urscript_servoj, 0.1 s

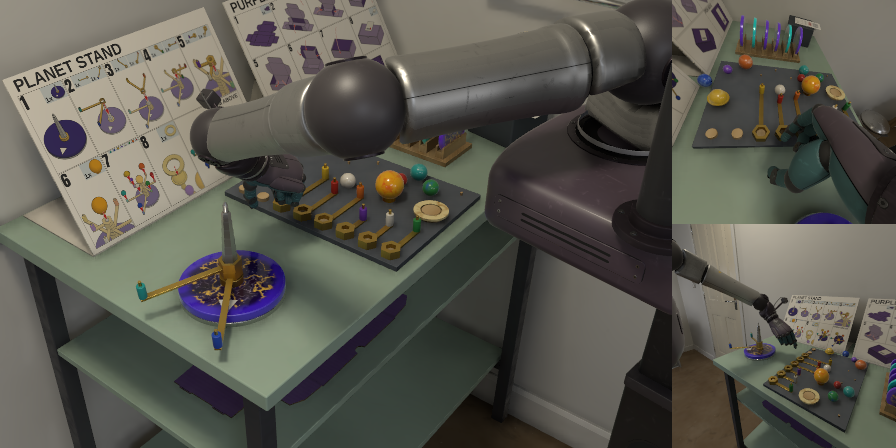R joints -68 91 -62 78 35 55 131, 563 147 71, 39 -10 -92, -26 -97 0, 25, tips 15 19 124, 15 74 126, 6 43 74, -10 40 66, -22 39 60. Torso joints 862. Base. Camera -308 833 764, 60 -57 -56, -69 -72 0
servoj([-1.1843, 1.5924, -1.0760, 1.3527, 0.6097, 0.9659, 2.2927])
rq_move(189)
set_thumb([0.015, 0.019, 0.124])
set_index([0.015, 0.074, 0.126])
set_middle([0.006, 0.043, 0.074])
set_ring([-0.010, 0.040, 0.066])
set_little([-0.022, 0.039, 0.060])
set_torso([0.862])
set_base([0.000, 0.000, 0.0000])

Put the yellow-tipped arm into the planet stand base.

servoj([-1.0024, 1.6489, -1.1093, 1.0953, 0.6323, 1.2855, 2.5672])
set_index([0.015, 0.075, 0.126])
set_middle([0.006, 0.044, 0.074])
set_ring([-0.010, 0.041, 0.065])
set_little([-0.021, 0.039, 0.059])
